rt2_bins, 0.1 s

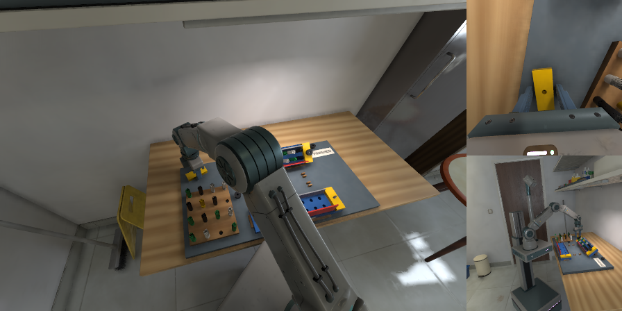R 210 603 36, 0 -1 -100, -29 -96 1, 48. Base. Head 40 50. Camera -18 200 671, 49 41 -77, 64 -77 0

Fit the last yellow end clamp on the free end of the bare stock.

0 128 128 127 128 128 128 237 128 128 128 128 128
